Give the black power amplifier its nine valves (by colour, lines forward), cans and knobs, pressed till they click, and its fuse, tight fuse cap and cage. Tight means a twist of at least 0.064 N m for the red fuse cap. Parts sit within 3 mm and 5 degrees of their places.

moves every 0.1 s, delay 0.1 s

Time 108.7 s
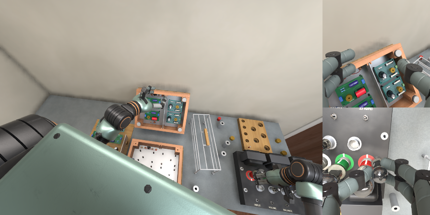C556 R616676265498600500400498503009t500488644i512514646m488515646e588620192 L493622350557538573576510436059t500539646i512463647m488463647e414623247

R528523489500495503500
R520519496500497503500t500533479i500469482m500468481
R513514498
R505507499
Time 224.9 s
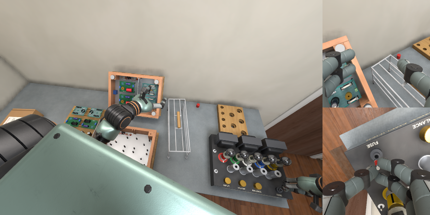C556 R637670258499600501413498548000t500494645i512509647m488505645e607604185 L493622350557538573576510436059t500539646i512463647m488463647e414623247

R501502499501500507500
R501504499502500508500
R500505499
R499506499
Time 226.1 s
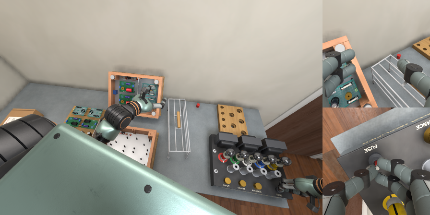C556 R638677258490599503413490548000t500494646i512509646m488505645e605607188 L493622350557538573576510436059t500539646i512463647m488463647e414623247

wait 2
R499500499
hold
Rt500502499i500497499
Rt500501500i500499500m500500501
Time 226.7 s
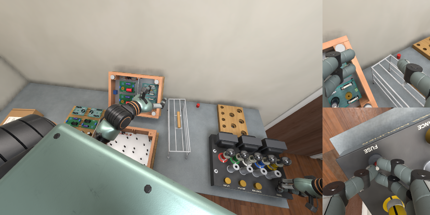C556 R638678258490599503413490548000t500494646i512509646m488505645e605608188 L493622350557538573576510436059t500539646i512463647m488463647e414623247

Rt500498500i500502500m500502500
Rt500497500i500503500m500503500
Rt500496500i500505500m500505500
Rt500492499i500507500m500507500
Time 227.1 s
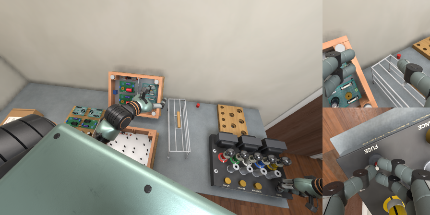C556 R638678258490599503413490548000t500492646i512511646m488506645e605608188 L493622350557538573576510436059t500539646i512463647m488463647e414623247

Rt500493500i500505501m500506501
Ri500501501m500505501
Ri500499500
hold
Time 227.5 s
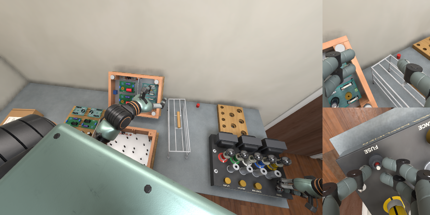C556 R638679258490599503413490548013t500484646i512516647m488513646e605608188 L493622350557538573576510436059t500539646i512463647m488463647e414623247

hold
hold
Rm500501500
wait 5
R499496499500500498500
R498490500499500495500
R498485500498500493500
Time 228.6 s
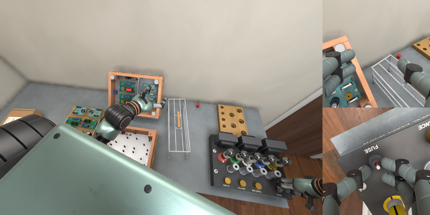C556 R638678258492600503413492548014t500484646i512515646m488515646e605608188 L493622350557538573576510436059t500539646i512463647m488463647e414623247

R499480500498500493500
R501475504498499496500t500492500i500508500m500508500
R503470510499498498500t500491500i500510500m500510500
R504466520i500508500
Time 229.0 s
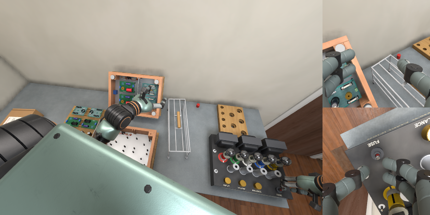C556 R638669260500600500412500548022t500480646i512518646m488518646e606606187 L493622350557538573576510436059t500539646i512463647m488463647e414623247

R505465528501498500500
R505467532501498500500
R503475529500498499500
R502482523500498499500
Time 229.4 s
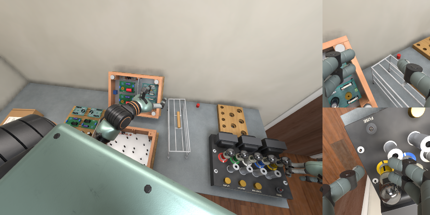C556 R641656271500600501411500545032t500475646i512524646m488525646e609607197 L493622350557538573576510436059t500539646i512463647m488463647e414623247

R501487518
R501493510
R500497504
hold
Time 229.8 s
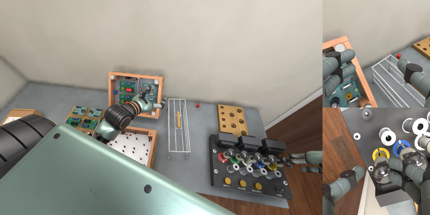C556 R642652277501600501410500544033t500475646i512524646m488525646e607610206 L493622350557538573576510436059t500539646i512463647m488463647e414623246

hold
hold
R499499499 B501502504
B505508515
B511516530
